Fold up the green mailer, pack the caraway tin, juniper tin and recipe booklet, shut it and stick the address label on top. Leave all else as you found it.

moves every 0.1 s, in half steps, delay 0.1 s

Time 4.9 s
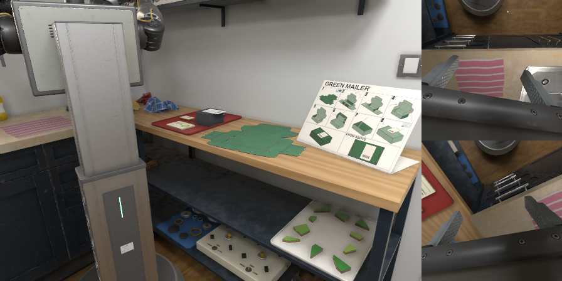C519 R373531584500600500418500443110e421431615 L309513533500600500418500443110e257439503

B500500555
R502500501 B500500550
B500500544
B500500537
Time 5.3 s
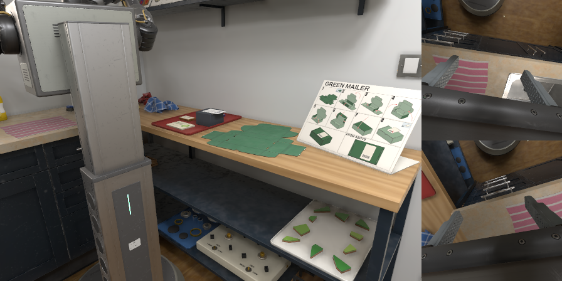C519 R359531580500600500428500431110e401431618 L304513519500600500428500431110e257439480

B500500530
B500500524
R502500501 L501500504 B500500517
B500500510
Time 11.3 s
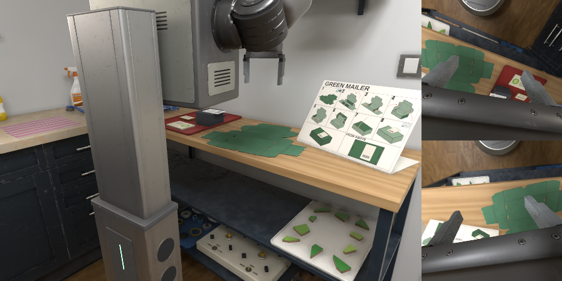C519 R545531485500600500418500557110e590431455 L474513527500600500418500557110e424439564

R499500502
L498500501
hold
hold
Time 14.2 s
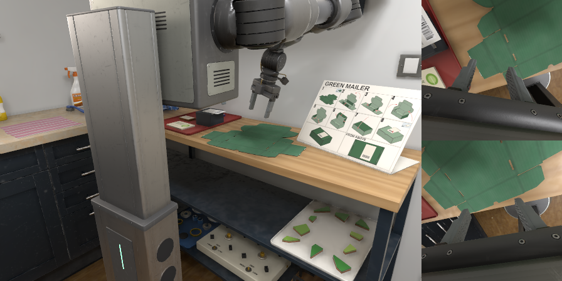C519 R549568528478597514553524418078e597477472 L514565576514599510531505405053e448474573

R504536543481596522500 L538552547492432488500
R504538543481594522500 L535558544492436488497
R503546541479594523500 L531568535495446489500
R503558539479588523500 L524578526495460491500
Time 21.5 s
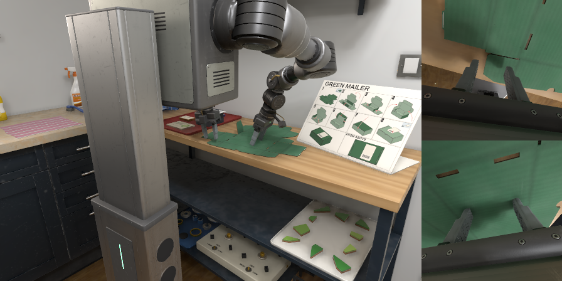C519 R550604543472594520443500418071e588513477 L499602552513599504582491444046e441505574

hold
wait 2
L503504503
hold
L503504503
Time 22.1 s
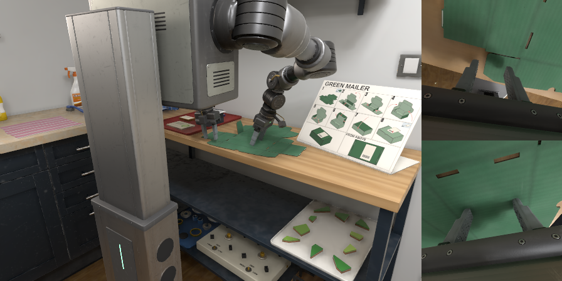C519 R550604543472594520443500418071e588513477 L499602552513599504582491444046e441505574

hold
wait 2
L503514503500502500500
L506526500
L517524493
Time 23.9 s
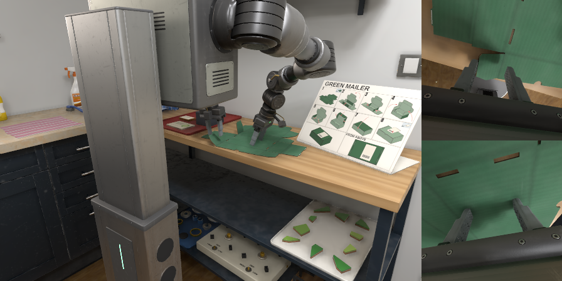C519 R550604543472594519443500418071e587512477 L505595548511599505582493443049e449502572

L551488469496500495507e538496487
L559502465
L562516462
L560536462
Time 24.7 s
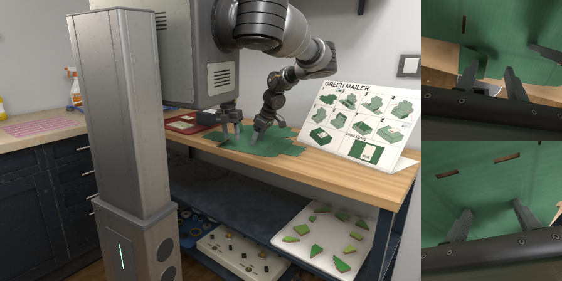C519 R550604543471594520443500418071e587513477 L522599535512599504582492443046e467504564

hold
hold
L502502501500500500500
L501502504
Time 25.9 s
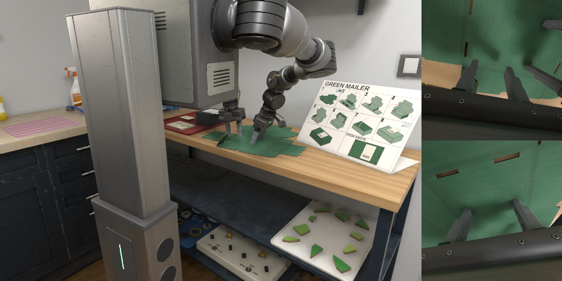C519 R550604543472594519443500418072e588512477 L527598546514599503583490446049e466504565

R540458503512460482500 L520502513473414493500
R561466501519436472489e515440502 L520502511471410494506e478530504
R575480501519420465500 L519502509470410496500e482528501
R580488502519416463495 L521502509470410496505e482530501
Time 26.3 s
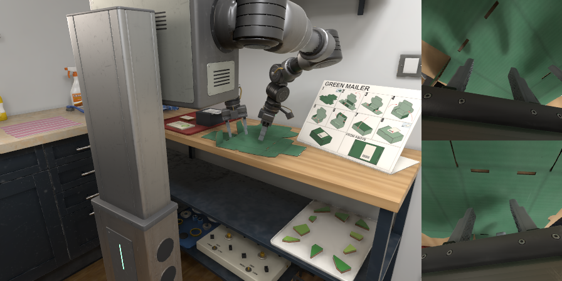C519 R558597544479596520473514405061e590504478 L531598549518598494598482502062e463509565

R580494502514416463500 L522504510466412499500
R578494503512418463495 L520504511465414502504
R576494505508416462500 L517504510468420503500
R576496503506418463496 L515508508470430504500
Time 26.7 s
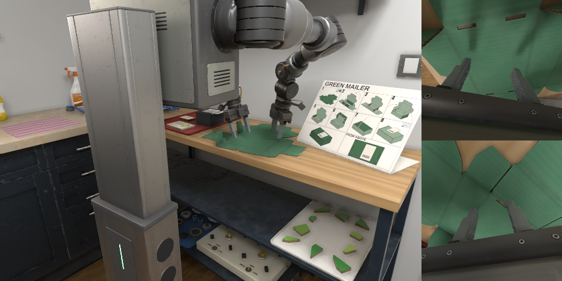C519 R574596544492597521534523409051e591495478 L535598552525596484578490561071e460515565

R570502503505424465500e501496502 L512522505480454504500
R561514503501434468500e499514498 L507536502490476503500
R540532501500454479500e497534503 L504540499496492501500
R520538503499474488500e492540500 L500534500
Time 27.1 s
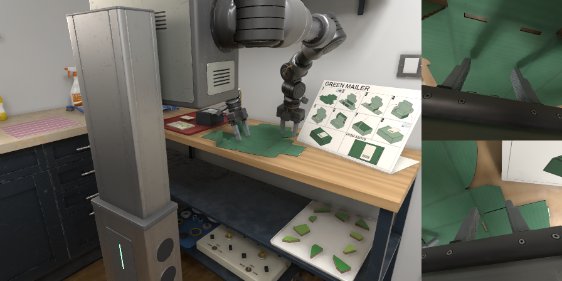C519 R587597545503598522577511437047e591493479 L537603552528594481557500582071e460520563

R504528501 L498518501
L498518501500502500503
R501504504 L498516501501502502503
L498516501501502502503
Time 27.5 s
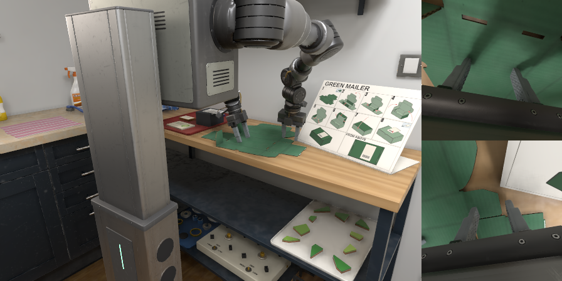C519 R588601545505598522582509443047e589499479 L537604552529594480557500582070e460522562

hold
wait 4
R503504503
hold
R503504503
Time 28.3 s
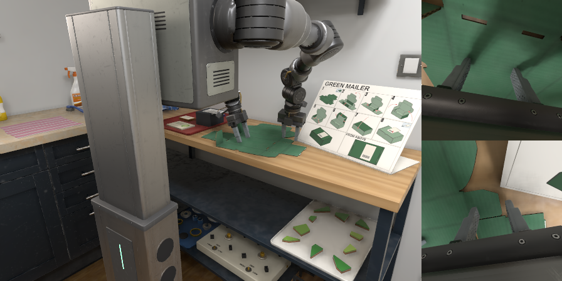C519 R588602545505597522581509443047e589499479 L537604552528594480557500582071e460522562

hold
hold
hold
R499516504500498500500 L498518501
R498526507
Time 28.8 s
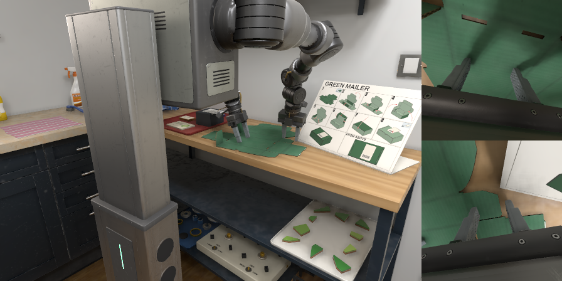C519 R589602545505598522581509443047e589499480 L537604552528594480557500582071e460522562

R487524514 L498520501
R481510520
R480506518
R489504512
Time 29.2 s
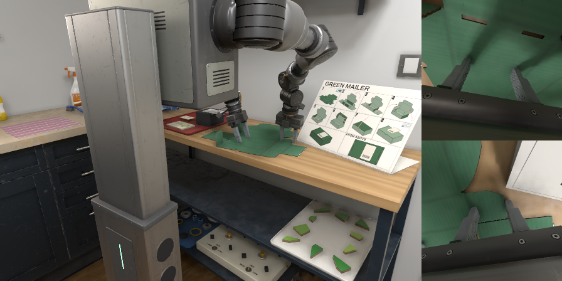C519 R587605547506598521582508443049e586502481 L537604552528594480557500582071e460522562

R490498509503498503497
R490490509
R489480512
R485474513501500502500
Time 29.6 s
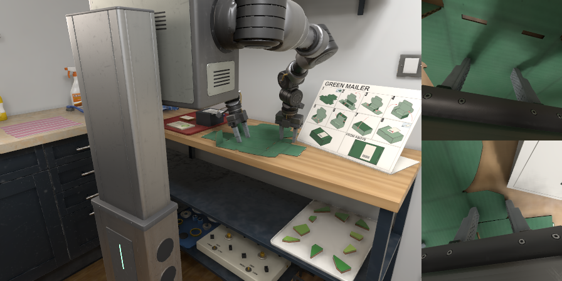C519 R586603547506597522582508443048e586501482 L537604552528594480557500582071e460522562

R482470516
R476466519
R468468526
R459474530
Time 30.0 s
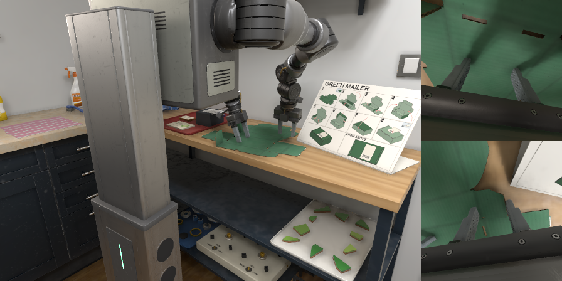C519 R585597549507597521582507443048e586497482 L537604552528594481557500582072e460522562

R454482534
R448490538502498506507
R441504542
R440520544
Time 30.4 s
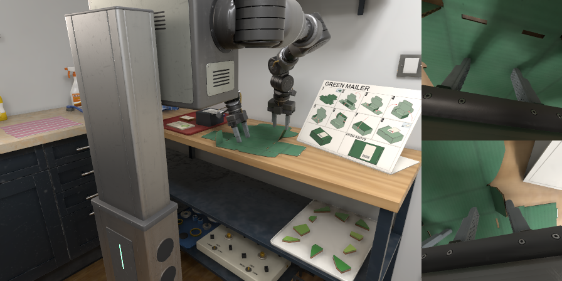C519 R578590553507598521582506443047e582493486 L537604552528594481557500582072e460522562

R445540541504500505500
R455558533
R471570523
R484568517 L498520499
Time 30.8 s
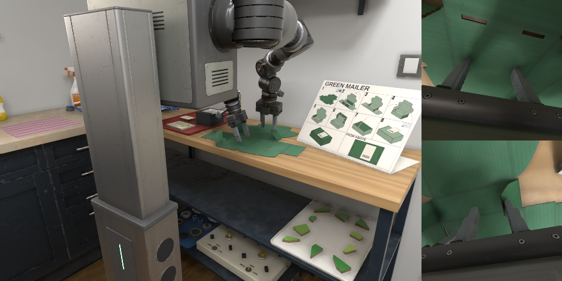C519 R566595561506597521582508443046e572496492 L537604552529594480557500582072e460522562

R489536513
R495512504
R501490481
R507476452
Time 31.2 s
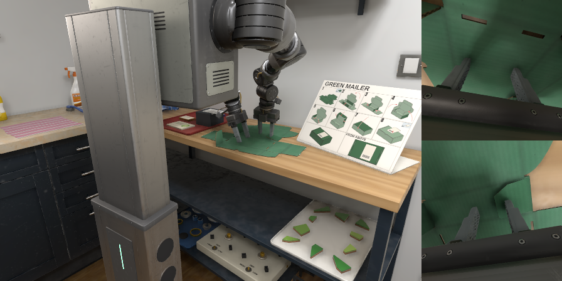C519 R564601562505597522582508443046e566504493 L537604552528594480557500582072e460522562

R511474428e586452459 L498520499
R514482411499500502500e586456453
R514492404495500504500e579472448
R516498402493498506500e574480446
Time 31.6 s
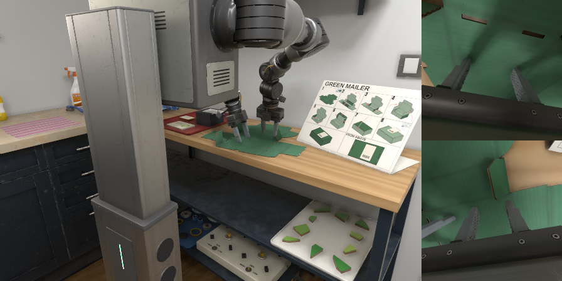C519 R566597549505597523582509443046e581496486 L537604552528594480557500582072e460522562

R516500402491498507500e564486448
R515502400490500507500
R509506400490500507500
R502512404491498507500
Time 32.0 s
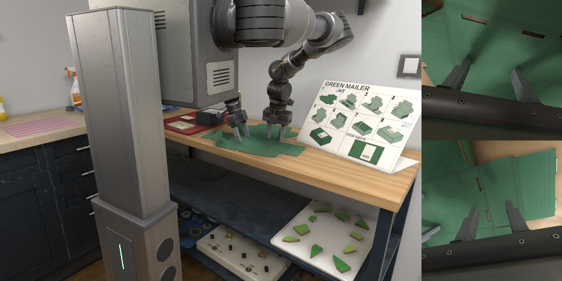C519 R568596527501598517582509443046e595492475 L537604552528594480557500582072e460522562

R487522416493498504500
R475530434
R472530454
R477524469
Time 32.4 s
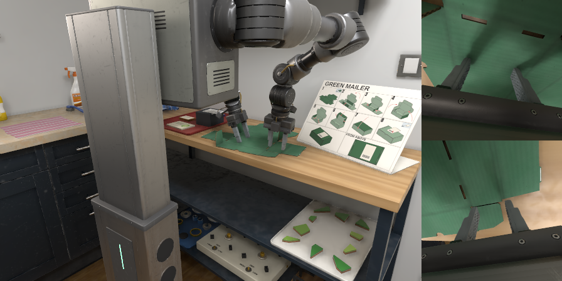C519 R565600511499599514582509444046e602494467 L537604552528594480557500582072e460522562

R487514483
hold
hold
hold
R502516506
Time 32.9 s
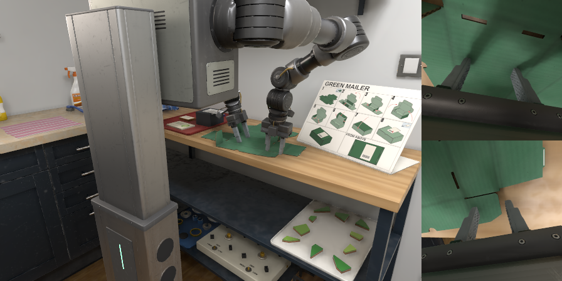C519 R563602508499599514582509444046e602497467 L537604552528594480557500582072e460522562

R500528508
R487526514e484516517
R478512519e478506525
R476508519
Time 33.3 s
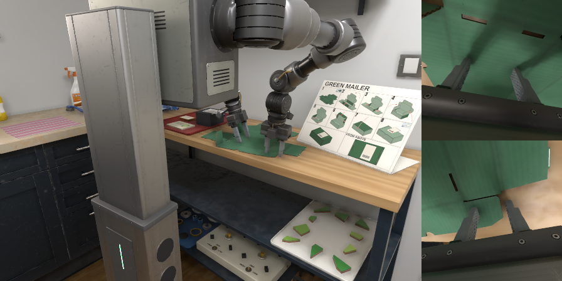C519 R562605508500599513582507443049e601499468 L537604552528594481557500582072e460522562

R484504515
R491498511
R491490511
R491480511
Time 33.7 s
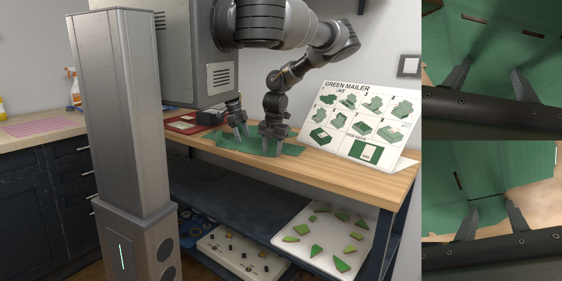C519 R560605509500599512582507443048e598499471 L537604553528594481557500582072e460522562

R487474514
R484468517
R479464521
R470466527
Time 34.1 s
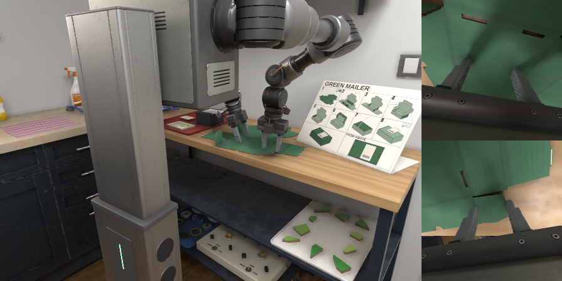C519 R559599510500599512582507443048e599495471 L537604553528594481557500582072e460522562

R462472534
R455480538503498503507
R448488542
R441500548506500507500
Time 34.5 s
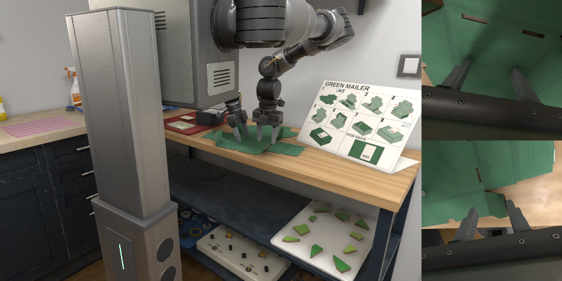C519 R554592513502599511582505443050e595490475 L537604553528594481557500582072e460522562

R439518549
R442538546e463532529
R457558537
R474570526 L498520499501500502500
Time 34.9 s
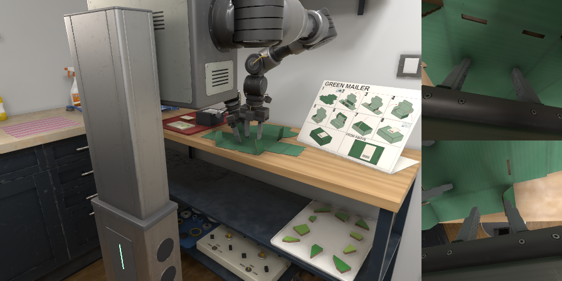C519 R541591522500599513582508443043e586490483 L537604553529594480557500582072e460522562

R483566519 L499520498
R489536512
R493514506
hold
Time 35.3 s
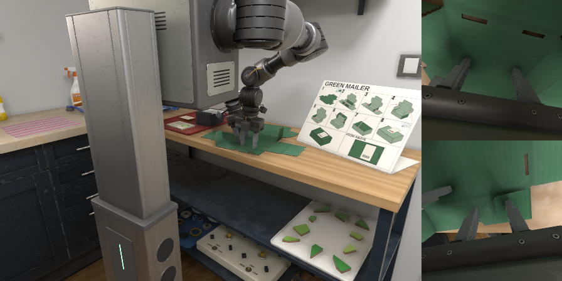C519 R539602525499599513582508443046e581499486 L537604553528594480557500582072e460522562

R501502502 L499520498
hold
R501502502
hold
R508488498
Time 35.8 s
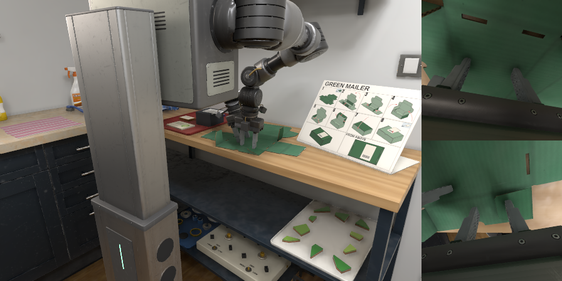C519 R538602525499599514582509444046e581499486 L537604553528594480557500582072e460522562

R518464491
R534448482 L499520498
R548450472
R555454468501510502507
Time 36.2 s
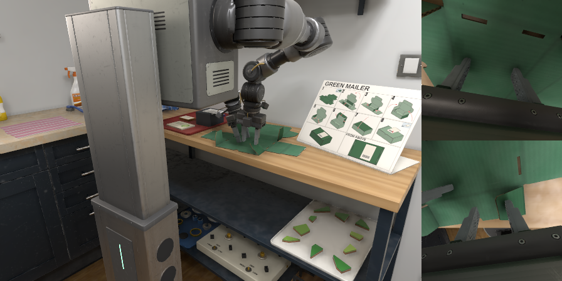C519 R541596523499599514582509444046e585494484 L537604553528594480557500582072e460522562

R554456470499528502500e545460462 Le501510496
R545462481499554504520e532468472
R529478492497576505500
R515494500500588506514
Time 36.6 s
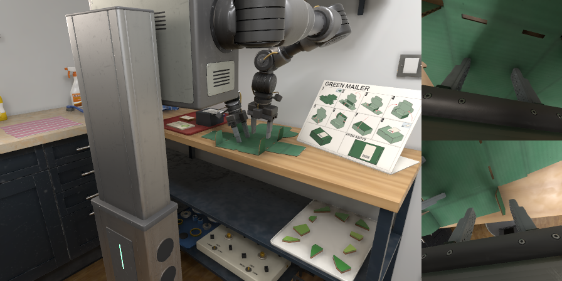C519 R551586517500599514570510429066e594487476 L537604553528594480557500582072e460522562

R511500503500592506500
R514500504502594508514
R514498504504594507500e500508500
R512498505504594507514
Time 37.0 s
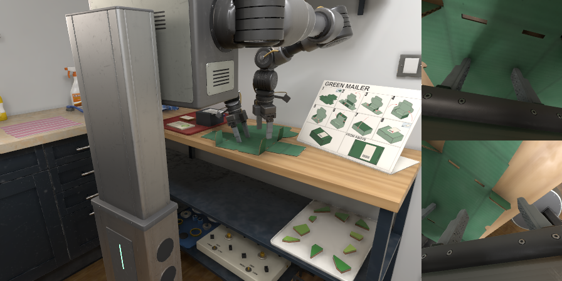C519 R554585517504599513516513402093e595489475 L537604553528594480557500582072e460522562

R512498505504594507500
R509516504504582505503
R507546504503556503500
R505566503502528501500
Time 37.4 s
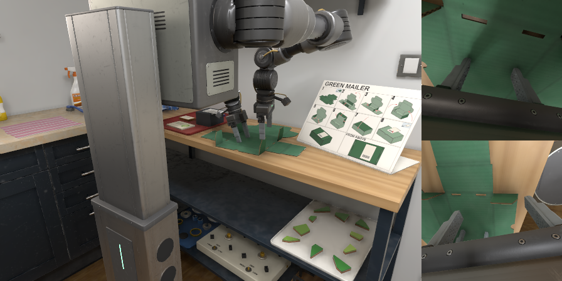C519 R555584517507599513460515409109e595492476 L537604553528594480557500582072e460522562

R505564503
R502546501
R501522502
hold
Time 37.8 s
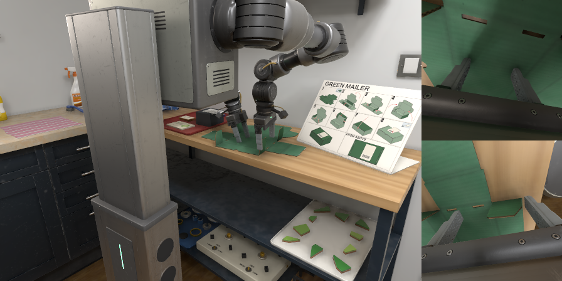C519 R556597517509599513444516419109e593501476 L537604553528594480557500582072e460522562

hold
R507500510 L499522498
R509498518e497490505 L499524498
R512488521e496482507 L499526498
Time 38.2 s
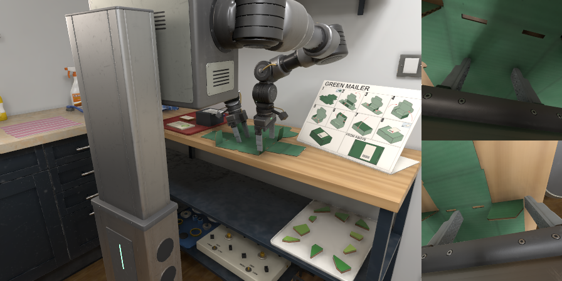C519 R556597518509599513444516418109e593501476 L537604553528594480557500582072e460522562

R515478523500502500500
R521470529
R525470537
R531474543
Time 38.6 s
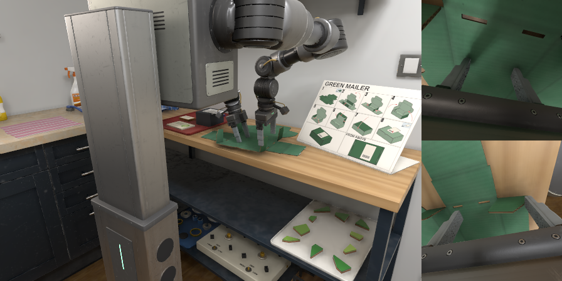C519 R558592521508599512444515419110e593497476 L537604553529594481556500583073e460522562

R535480548 L497526497
R538488554
R538498554
R538510552
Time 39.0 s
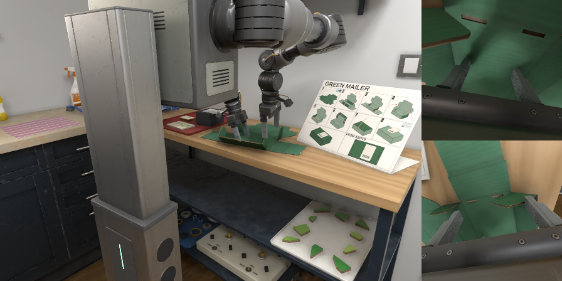C519 R563587529508599511444514419110e592494478 L537604553529594481556500583073e460522562

R533518545
R527526536
R522526527
R517514522498500501500
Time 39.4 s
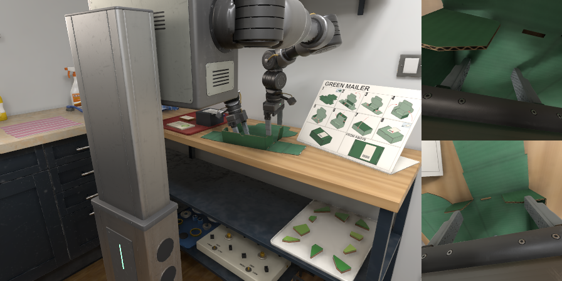C519 R568588536507599511443514419109e590494480 L537604553529594481556500583073e460522562

R519500522495500504500
R530496541491500505500
R542500559489500505500
R540508561490500507500
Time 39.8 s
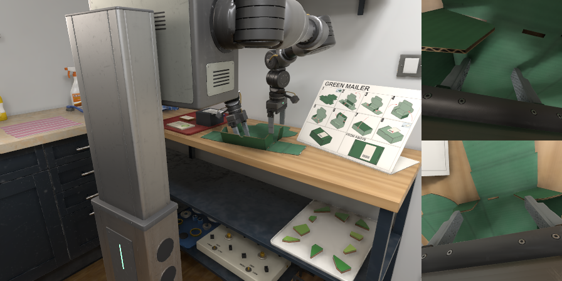C519 R573587541504600506443507418109e586494483 L537604553529594481556500583073e460522562

R530512548490500507500
R518510528
hold
hold
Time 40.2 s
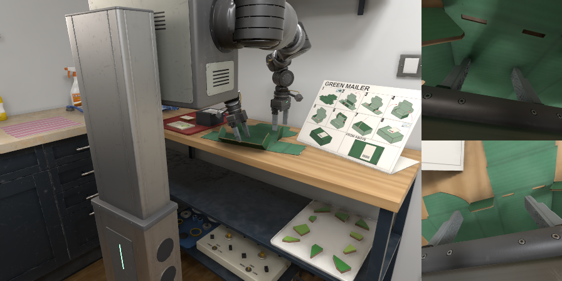C519 R578589549500600500443500418109e570498493 L537604553529594481556500583073e460522562

hold
hold
hold
R504504505
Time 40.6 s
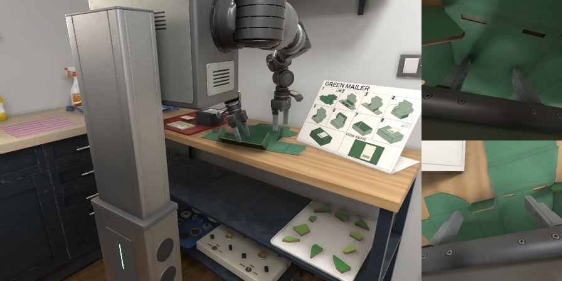C519 R578589549500600500443500418109e570498493 L537604553529594481556500583073e460522562

R504504505
hold
hold
R504522505499496502500
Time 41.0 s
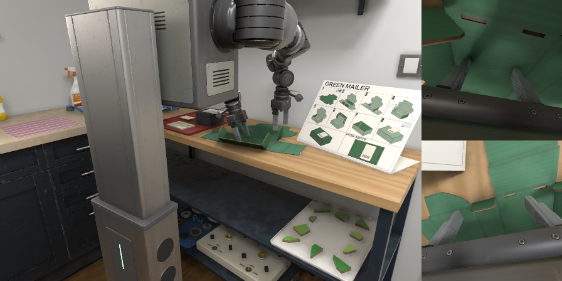C519 R578589549500600500443500418109e569498493 L537604553529594481556500583073e460522562

R507540509495494504500e443538518
R504552507493496504500e421560521
R502546506495498504500e434560510
R494534493497500503500e479532500
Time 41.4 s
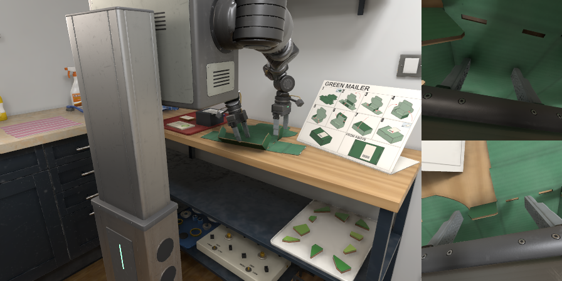C519 R578596550498600497445496417109e560505496 L537604553529594481556500583073e460522562

R491516484e520498496
R491492482497500503500e541470492
R489476484
R483468478493498504500
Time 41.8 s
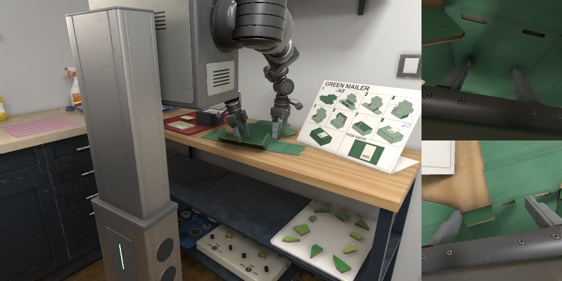C519 R577597547497600496445495417110e561507495 L537604553529594481557500582073e460522562

R479466471490500507500
R474466462486500508500
R473474456484500511500
R503502503500500500500 L503502503500500500500
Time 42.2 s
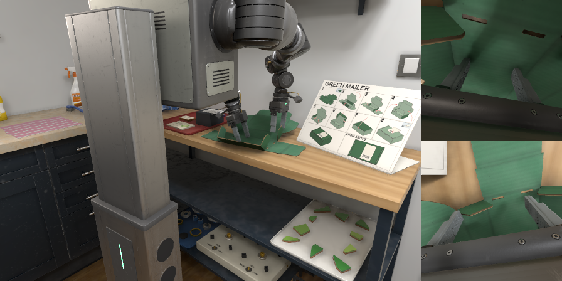C519 R573589542494599491445489417110e569499493 L537604552528594480558500582073e460522562

hold
R511514516
hold
hold
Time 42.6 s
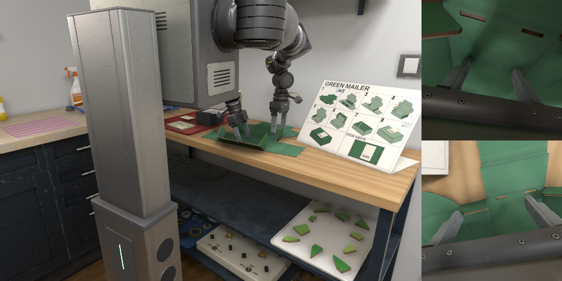C519 R574591544495600492445491417109e570499492 L538604553528594480558500582073e460522562

R501498498 L498504499
R501488498503506497500 L499510498
R502476499507510494500 L499516498
R510478512509508493500
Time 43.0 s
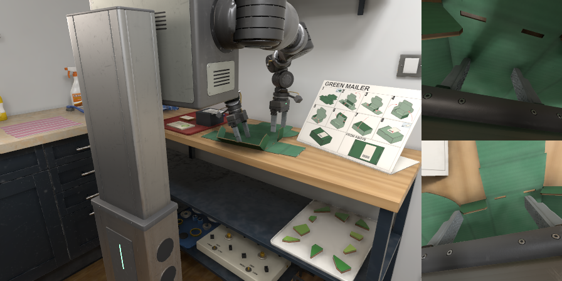C519 R574589543496600494443492418109e571498492 L538604553529594480558500582073e460522562

R520492526509504495500 L498518499
R520510527505502496500
R512516520503500497500
R505514511
